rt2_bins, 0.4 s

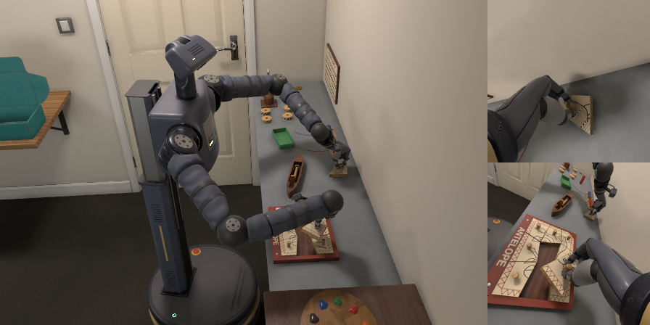R 526 -200 884, -14 0 -99, 4 100 0, 0, tips 15 37 124, 16 59 125, 7 45 63, -10 43 56, -22 42 51. L 610 256 813, 0 0 -100, -81 -58 0, 1, tips 16 -35 124, 16 -57 125, 6 -45 62, -10 -42 56, -22 -42 51. Base. Camera 527 -1388 1976, -17 80 -57, 98 17 -5

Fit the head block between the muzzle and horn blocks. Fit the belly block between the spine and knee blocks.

0 108 114 122 145 130 226 253 128 128 128 128 128 128 128 128 128 128 128 128 128 128 128 128 128 128 128 128 128 255 128 128 128 128 128 128 128 128 128 128 128 128 128 128 128 128 128 128
